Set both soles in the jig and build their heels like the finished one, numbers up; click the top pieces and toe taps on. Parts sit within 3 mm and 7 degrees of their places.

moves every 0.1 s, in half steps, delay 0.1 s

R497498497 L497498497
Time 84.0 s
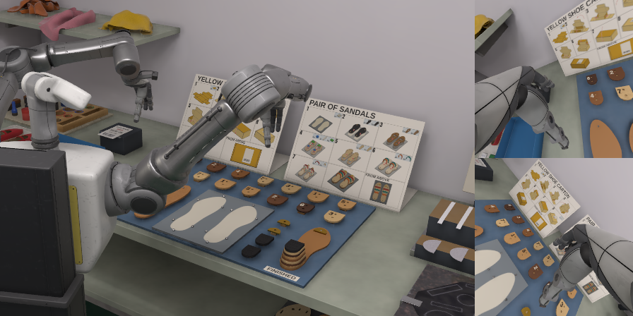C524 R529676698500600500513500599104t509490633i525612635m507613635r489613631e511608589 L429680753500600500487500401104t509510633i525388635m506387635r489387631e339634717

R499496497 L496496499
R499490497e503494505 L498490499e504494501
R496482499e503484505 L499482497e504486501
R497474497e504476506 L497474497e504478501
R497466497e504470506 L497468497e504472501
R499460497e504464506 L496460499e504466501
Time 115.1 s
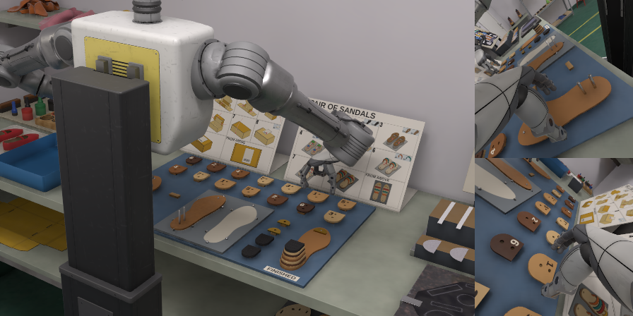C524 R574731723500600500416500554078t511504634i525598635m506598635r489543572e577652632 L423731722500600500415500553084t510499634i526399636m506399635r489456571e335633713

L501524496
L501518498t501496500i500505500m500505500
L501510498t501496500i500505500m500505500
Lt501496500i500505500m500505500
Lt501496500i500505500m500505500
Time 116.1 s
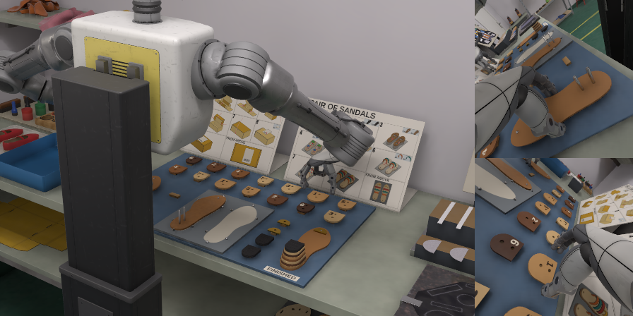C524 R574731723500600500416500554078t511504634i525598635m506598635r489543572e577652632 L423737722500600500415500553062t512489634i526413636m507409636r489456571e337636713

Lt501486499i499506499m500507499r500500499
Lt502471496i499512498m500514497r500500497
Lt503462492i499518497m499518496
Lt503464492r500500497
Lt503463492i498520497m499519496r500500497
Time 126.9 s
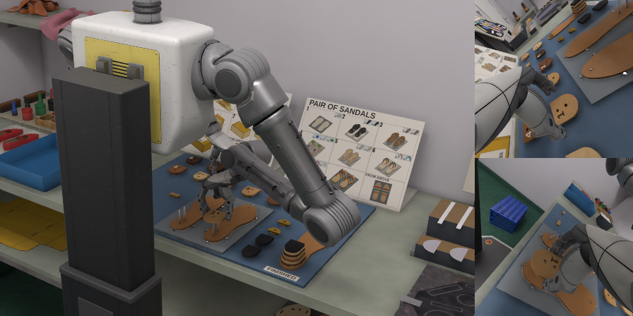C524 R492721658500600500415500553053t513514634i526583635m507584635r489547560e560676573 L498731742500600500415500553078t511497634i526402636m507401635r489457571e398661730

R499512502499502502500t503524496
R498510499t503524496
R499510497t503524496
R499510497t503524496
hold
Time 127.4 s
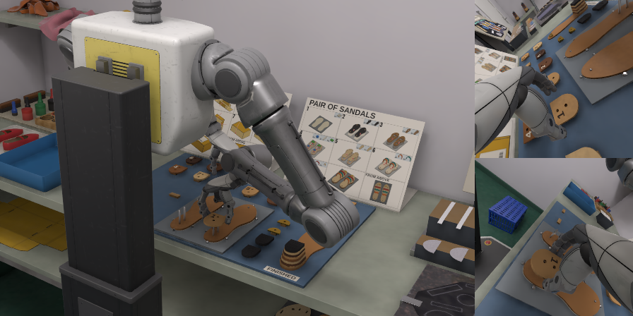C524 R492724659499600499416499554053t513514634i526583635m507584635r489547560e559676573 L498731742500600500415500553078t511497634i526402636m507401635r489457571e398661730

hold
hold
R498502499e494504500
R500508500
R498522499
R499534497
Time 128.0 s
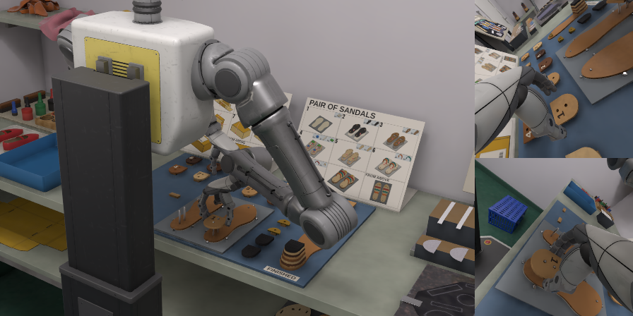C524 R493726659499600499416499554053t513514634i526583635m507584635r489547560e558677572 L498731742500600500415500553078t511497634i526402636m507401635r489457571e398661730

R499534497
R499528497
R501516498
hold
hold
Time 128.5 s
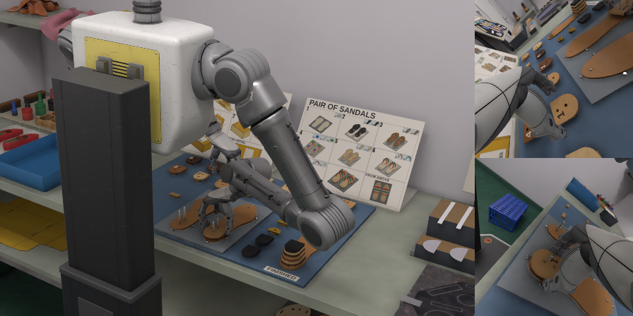C524 R492734659499600499416499554053t513514634i526583635m507584635r489547560e556678572 L498731742500600500415500553078t511497634i526402636m507401635r489457571e398661730

hold
R499500497t502512499i499494499m499494499 L501510498t500497500i500503500m500503500
Rt500499500i500499500m500499500 L501522498t501496500i500504500m500505500
R498500499i500501500m500501500 L498524499t501496500i500504500m500505500
L498518499t501496500i500505500m500505500
Rt500501500i500502500m500501500 L499510497t501496500i500505500m500505500
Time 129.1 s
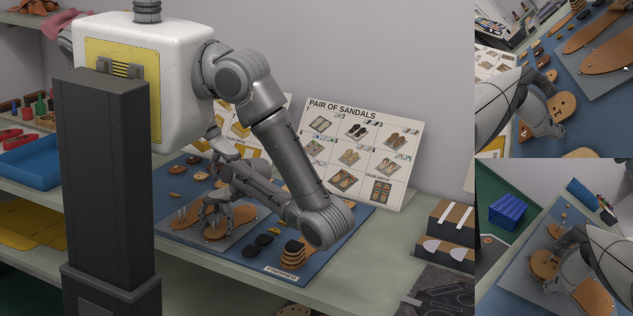C524 R492734659499600499416499554057t512511634i526584635m507585635r489547560e556678572 L498736743500600500415500553070t511493634i526406636m507406635r489457571e399662729

R500494500t500499500m500501500 Lt501496500i500505500m500505500
R505480504t499496500i500505500m500506500 Lt501496500i500505500m500505500
R513468513t499493500i500509500m500510500r500498505 Lt501496500i500505500m500505500
R529468534t499493500i500511500m500511500 Lt501495500i500505500m500505500
R547476557t499496500m500507500r500499506 Li500505500m500505500
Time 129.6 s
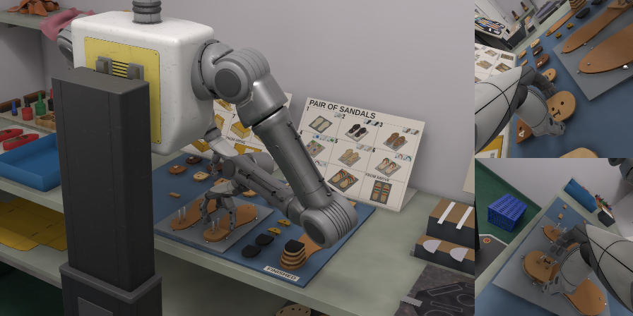C524 R495729661499600499416499554069t511507634i526592635m507593635r489546563e558677573 L498737742500600500415500553058t512488634i526414636m507414635r489457571e400663729

R560486570t500499500r500499506 L500500500t500497500i499502500m500502500
R562492575501500498500r500499505e536480564 Lt501488499i499505499m500505498r500500498
R562496575t500501500r500499504e530480564 Lt501479498i499508499m500508498r500500497
R561498572r500499502e530478564 Lt502477497i499510499m500509498r500500497
R562500575e527476566 Lt502476497i499511499m499511498r500500497
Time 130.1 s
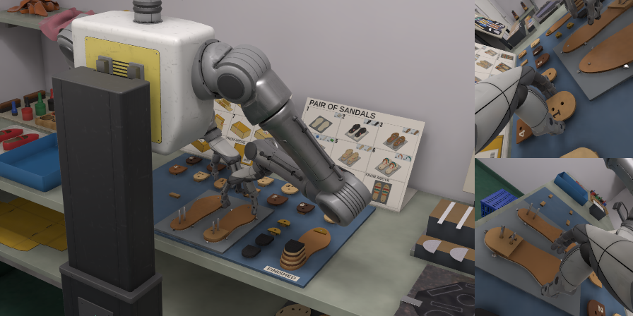C524 R511727681500600499416500554076t511505634i526597635m507597635r489544570e568671589 L498737743500600500415500553054t513486634i526416635m507415635r489457569e400662729

R563500573500498500500e522478564 L497496497t501477496i499512498r500500497
R563500573e517478564 L496480492t501477496m499512497r500500497
R562500575503500499500 L491460482t501477496r500499497
R561500572 L479452455t501477496r500499497
R558502567 L466454428t501477496r500499497
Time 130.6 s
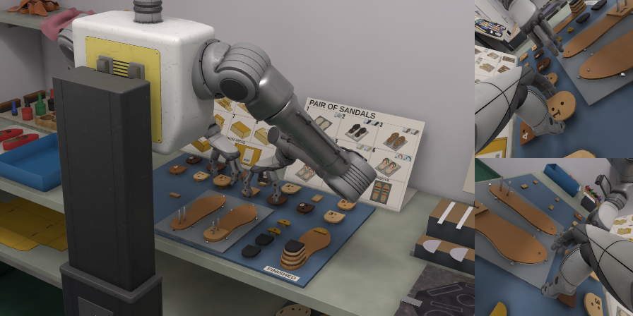C524 R529728703499600500415500553076t511505634i526597635m507597635r489543571e574665607 L497731740500600501415499553053t513486634i526416635m506416635r489456564e397661729

R549504558 L459464411t501477496r500499497
R540508546501500498500 L457476406t501477496
R526512529 L455482404t501477496r500499498
R513514517 L455486404t501477496r500498499
R504510506 L456486402t501477496
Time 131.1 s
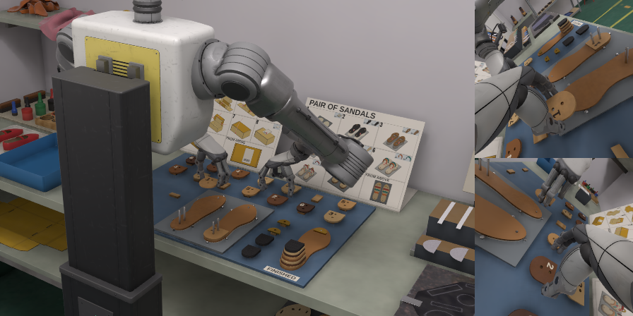C524 R540730716500600499415500553076t511505634i526597635m507597635r489543571e574661620 L486723716500600501415500553054t513486634i526416635m506416635r489454561e381664723

L456486402t501477496
L457486404t501477496
L457488406t501477496e462522448
R501498498 L459490411t500477496e465522447
L463490419t500477496e471518453
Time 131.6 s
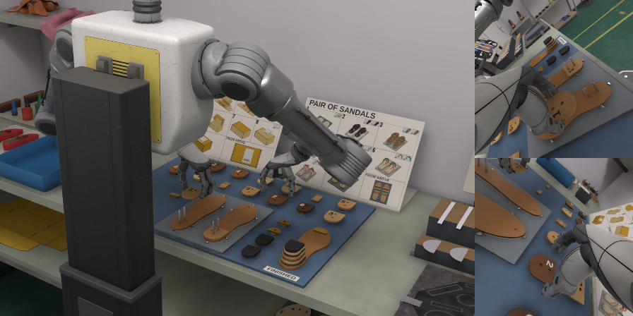C524 R540731716500600500415500553076t511505634i526597635m507597635r489543571e574661621 L474720690500600501415500553054t513486634i526416635m506416635r489453560e368669710

L470494431t500477496e477514459
L477500446t500477496e482512465
L484506463t500477497m500511498e489508475
L488508477t500477497e492506485
L494506487t500477496
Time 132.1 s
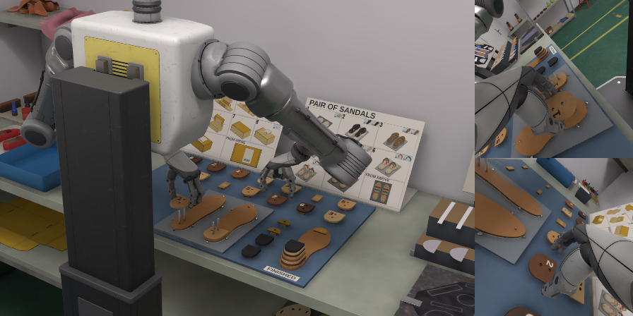C524 R540731716500600500415500553076t511505634i526597635m507597635r489543571e574661621 L467720675500600501415500553054t513486634i526416635m507416635r489453560e362673698

Lt500476496
Lt500476496
Lt500476496
Lt500476496
Lt500476496
Lt500477496
L501500498t500477496
Lt500476496i499511499
Lt499476496
Lt499477496
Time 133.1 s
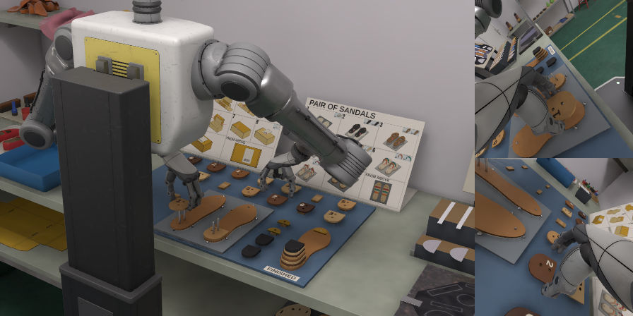C524 R540731716500600500415500553076t511505634i526597635m507597635r489543571e574662621 L467721674500600500415500553054t513486634i526416635m507416635r489453560e361674697

Lt499477496
L501502498t499477496
L503508497t499477496
L504510495t499477496
L501510496t499477496
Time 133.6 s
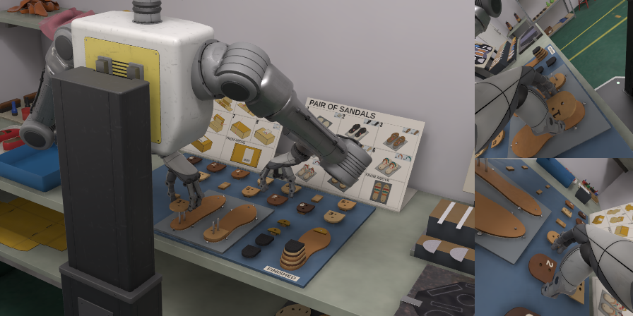C524 R540731716500600500415500553076t511505634i526597635m507597635r489543571e574662621 L468722674500600500415500553054t513486634i526416636m507416636r489453560e361674697

L499510497t499477496
L498510499t499477496
L498508499t499477496
Lt499477496
L501500498t499477496
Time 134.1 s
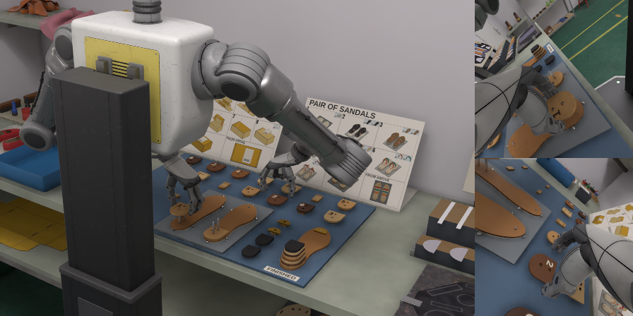C524 R540731716500600500415500553076t511505634i526597635m507597635r489543571e574662621 L468725674500600500415500553054t513486634i526416636m507416636r489453560e362675696

Lt499477496
Lt499477496
L499500497t499477496
L499504497t499477496
L499514497498500499500t499477496
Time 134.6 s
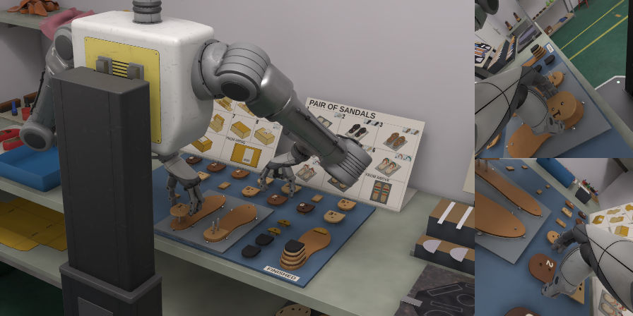C524 R540731716500600500415500553076t511505634i526597635m507597635r489543571e574662621 L468725674500600500415500553054t513486634i526416636m507416636r489453560e362675696

L499528497t499477496
L498536499t499477496
L498532499t498477496
L499520497t498477496
L499508497t498477496
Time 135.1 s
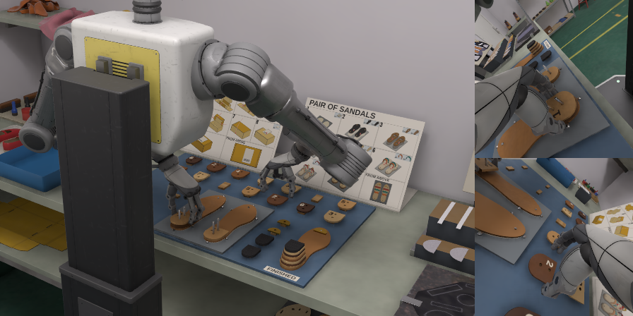C524 R540731716500600500415500553076t511505634i526597635m507597635r489543571e574662621 L468733674500600499415500553054t513486634i526416636m507416636r489453560e362675695

Lt498477496
Lt498477496
Lt498477496
R499504497t501503500i500496500m500497500 L499500497t499488499i500506499m500506499
R499516497t501505500i500495500m500495500 Lt500499500i500501500m500501500
R499524497 L501500498t500501500i500499500m500499500
R499522497t501505500i500495500m500495500
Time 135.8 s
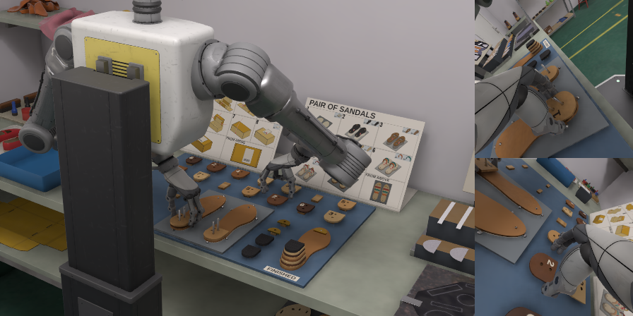C524 R540733716500600500415500553071t511507634i526594635m507595635r489543571e573662621 L468734674500600499415500553055t512487634i526416636m507416636r489453560e362676694

R501514498t501504500i500495500m500495500 Lt500500499i500499500m500499500
R499506497t501504500i500495500m500495500 Lt500501500i500499500m500499500
Rt501504500i500495500m500495500 L499488504t499504500i500494500m500494500
Rt501504500i500495500m500495500 L501472511t499507500i500491500m500491500r500502505
Rt501504500i500495500m500495500 L507466536t499507500i500490500m500490500
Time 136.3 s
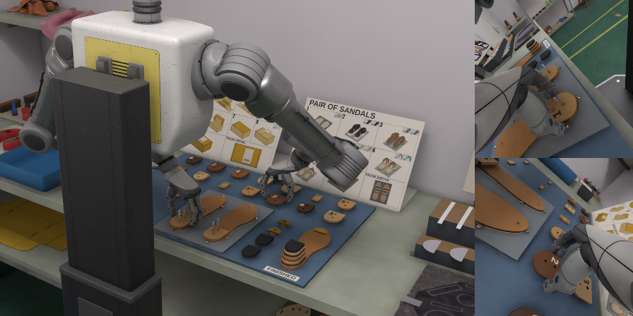C524 R540737716500600500415500553058t512513634i526587635m507587635r489543571e572663622 L468733674500600500415500553060t512489634i526413636m507413636r489453560e362675695

Rt500499500i500495500m500495500 L514470568t499504500r500501506
Rt500504500i499498500m500498500 L521480591t500501500r500501506
Rt501514499i499495500m500496499r500500498 L522490602r500501505e523468564
Rt502524497i499493499m499493498r500500497 L521496604r500502504e525468559
Rt502524496i499491498m499491497r500500497 L520498601r500501502e527466559
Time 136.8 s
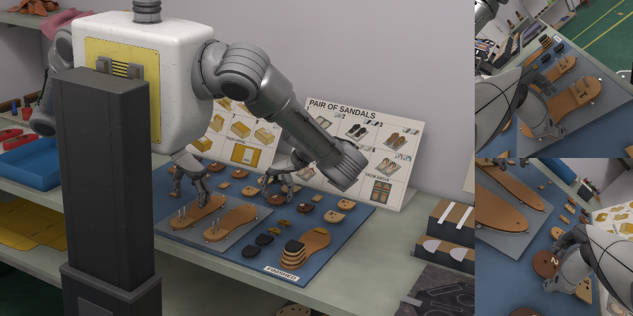C524 R540737716500600500415500553053t513514634i526583636m507584636r489543571e572663622 L472727694500600499415500553076t511495634i526403636m507403636r489456569e366668709

Rt502523496i499488498m499488497r500500497 L522498602
Rt501522496i499487498m500487497r500500497 L523500600
R497488497t501522496r500500497 L522500602
R494470492t501522496m500488497r500501497 L522500602
R481456475t501523496r500501497 L522500602
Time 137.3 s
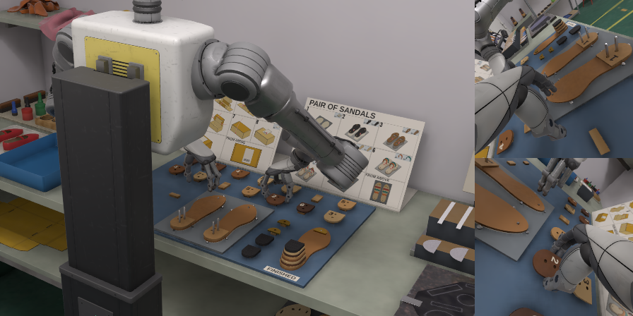C524 R540736716500600500415500553051t513516634i526583635m507584635r489543566e572663621 L478727722500600499415501553076t511495634i526403636m507403636r489457571e374660724

R460452449t501523496r500501497 L521498599
R443458429t501523496r500501497 L521498599
R435470420t501523496 L521498599
R433480420t501523496r500501498 L523500600
R433486420t501523496r500502499 L523500600
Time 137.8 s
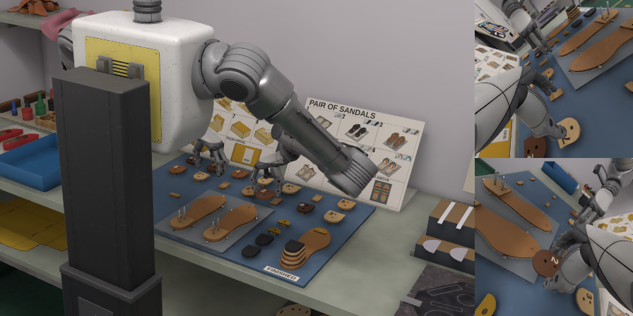C524 R529725702501600500416500554051t513516634i526583635m507584635r489545561e575664608 L484727750500600499415501553076t511495634i526403636m507403636r489457571e387653734

R432486419t501523496 L521502593
R432486417t501523496 L517506577
R430486417t501523496 L510512554
R430486418500498500500t501523496e470524444 L504514533
R433488422t501523496 L503512518
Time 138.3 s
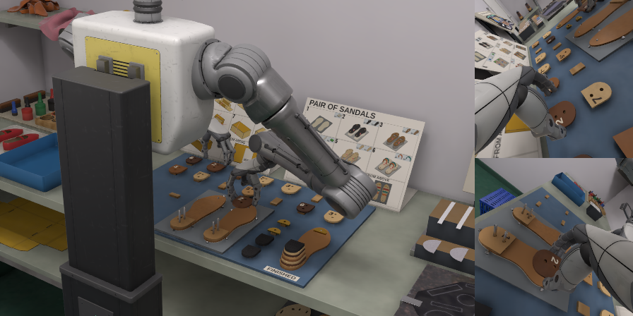C524 R511721680500600500416500554051t513516634i526583635m507584635r489547560e571669591 L489730773500600498415501553076t511495634i526403636m507403636r489457571e405650739

R439490428t501523496
R448492439t501523496
R457496450t501523495 L499498497
R468502462t501523495 L499498497502500501500
R479508474t501523496
